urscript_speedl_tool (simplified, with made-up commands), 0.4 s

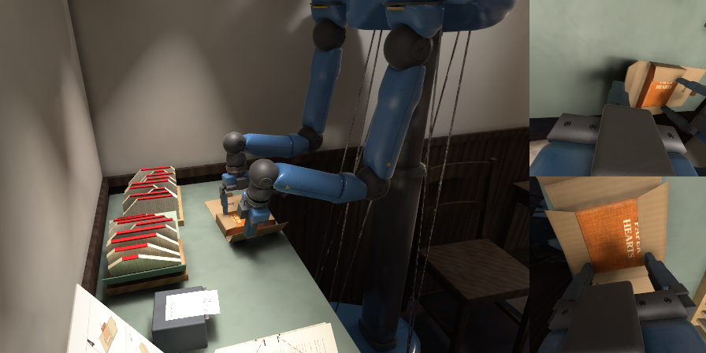R -92 638 1172, 5 99 -13, -92 0 -39, 94. L -52 606 965, -20 94 27, -37 -33 87, 0. Base. Camera 680, 0 41 91, 100 1 0

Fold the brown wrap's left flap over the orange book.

right: speedl(in_tool([0.000, 0.000, 0.000, 0.00, 0.00, 0.00]), a=5)
right: rq_move(1)
left: speedl(in_tool([0.000, 0.063, 0.005, -0.57, 0.09, -0.05]), a=5)
left: rq_move(254)
set_base([0.000, 0.000, 0.000])
